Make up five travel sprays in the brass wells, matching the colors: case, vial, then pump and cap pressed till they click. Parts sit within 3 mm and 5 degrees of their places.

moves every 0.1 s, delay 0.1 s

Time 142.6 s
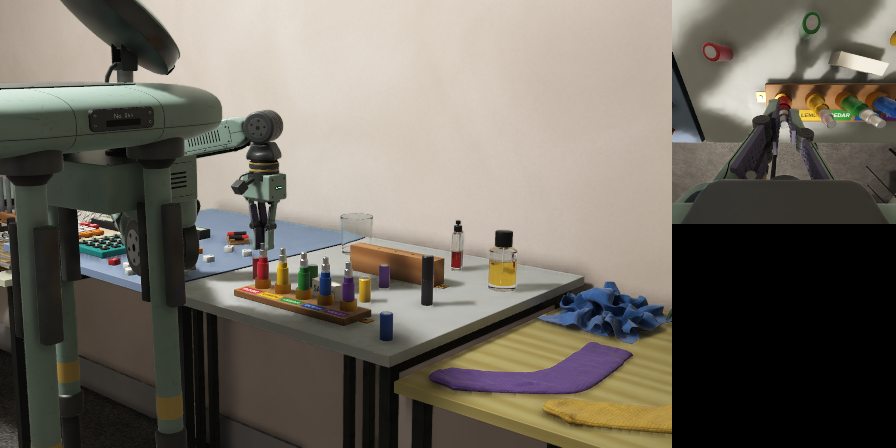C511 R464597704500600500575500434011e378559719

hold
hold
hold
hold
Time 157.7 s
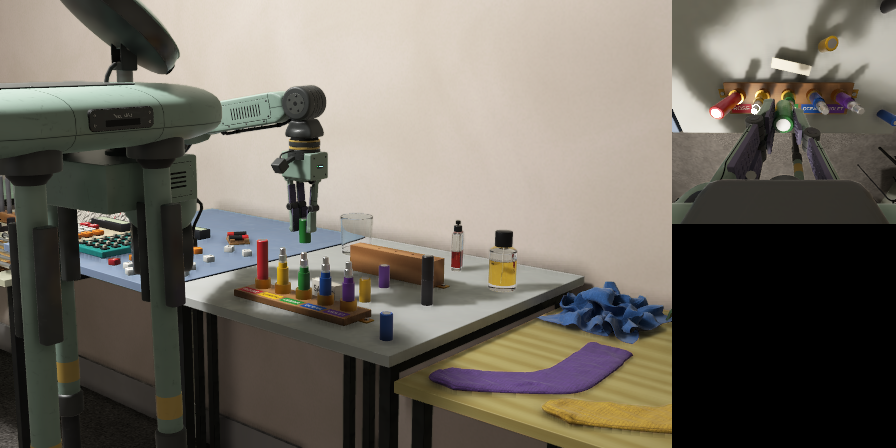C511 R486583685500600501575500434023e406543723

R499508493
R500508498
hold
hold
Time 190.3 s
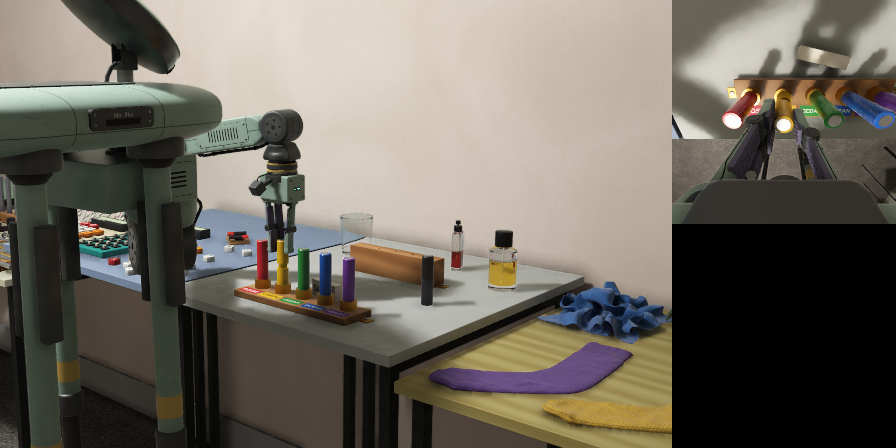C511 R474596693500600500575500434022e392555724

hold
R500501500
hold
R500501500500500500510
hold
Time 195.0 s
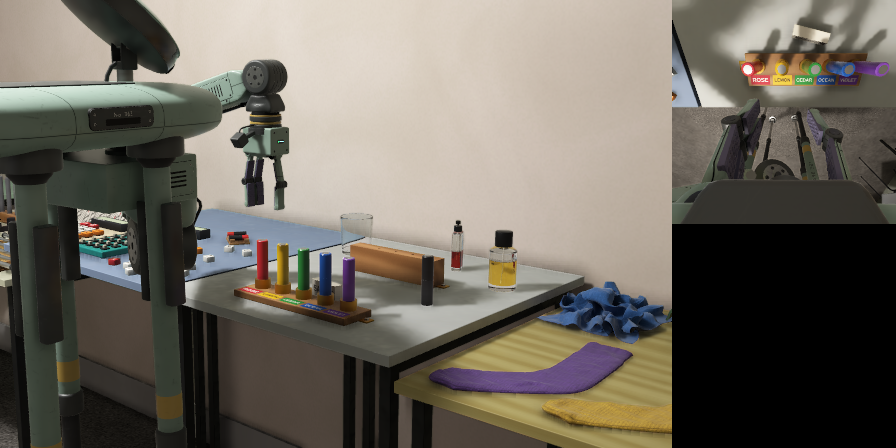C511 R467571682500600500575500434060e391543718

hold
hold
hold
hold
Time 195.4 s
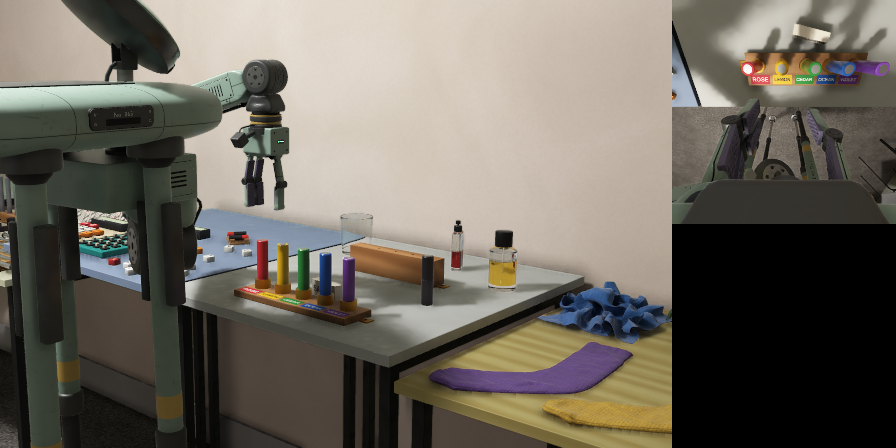C511 R467571683500600500575500434060e391543718

hold
hold
hold
hold
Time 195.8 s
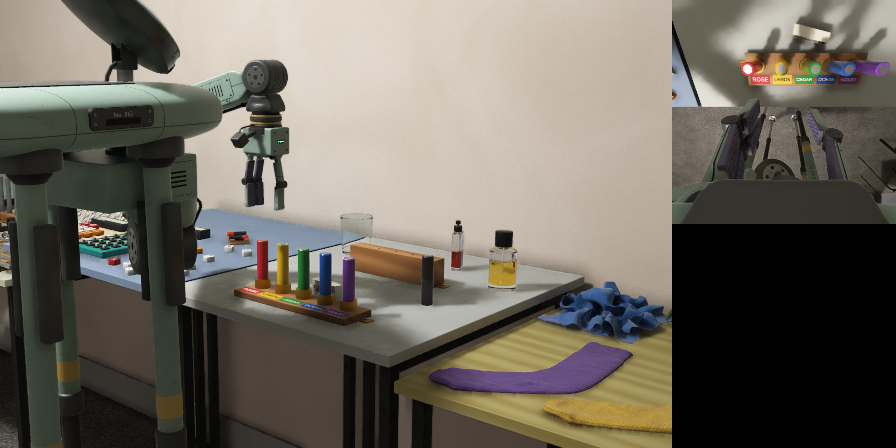C511 R467571683500600500575500434060e391543718

done
